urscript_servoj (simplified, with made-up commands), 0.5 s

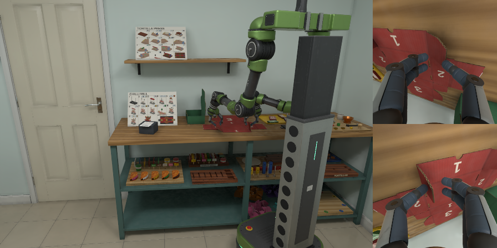R joints -29 -2 104 -24 -111 -36, 460 -63 945, 37 17 -91, 40 86 32, 26, tips 0 -22 145, 12 21 147, -12 21 147. L joints -5 11 88 -14 -78 -112, 581 149 943, 4 -40 -92, 54 78 -32, 26, tips 0 22 146, 12 -21 147, -12 -21 147. Torso joints 772. Base. Camera -1032 1237 1542, 85 -43 -30, -45 -89 -1
right: servoj([-0.5084, -0.0288, 1.8118, -0.4239, -1.9452, -0.6209])
right: rq_move(202)
right: set_thumb([0.000, -0.022, 0.145])
right: set_index([0.012, 0.021, 0.147])
right: set_middle([-0.012, 0.021, 0.147])
left: servoj([-0.0864, 0.1946, 1.5386, -0.2379, -1.3623, -1.9491])
left: rq_move(202)
left: set_thumb([0.000, 0.022, 0.146])
left: set_index([0.012, -0.021, 0.147])
left: set_middle([-0.012, -0.021, 0.147])
set_torso([0.772])
set_base([0.000, 0.000, 0.0000])

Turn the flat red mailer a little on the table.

right: servoj([-0.5027, -0.0243, 1.7931, -0.4177, -1.9417, -0.6243])
right: rq_move(221)
right: set_thumb([0.000, -0.018, 0.145])
right: set_index([0.012, 0.016, 0.147])
right: set_middle([-0.012, 0.016, 0.147])
left: servoj([-0.0867, 0.1924, 1.5280, -0.2381, -1.3491, -1.9449])
left: rq_move(225)
left: set_thumb([0.000, 0.018, 0.146])
left: set_index([0.012, -0.015, 0.147])
left: set_middle([-0.012, -0.015, 0.147])
set_base([0.000, 0.000, -0.0003])
